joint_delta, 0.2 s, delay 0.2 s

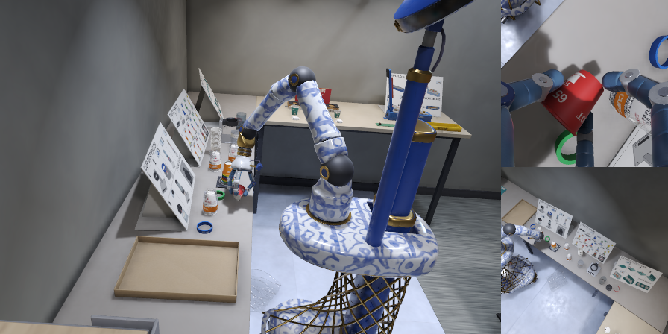R joints 60 39 19 111 16 49 -74, 390 -191 75, 9 46 -88, 94 26 23, 44, tips 0 -31 146, 24 14 145, -26 16 146. Torso joints 545. Base. Camera 359 1110 877, -1 -89 -46, -100 -3 7

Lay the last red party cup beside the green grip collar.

R513555493493518445493497t500502499i501500500m501497500 B500500500
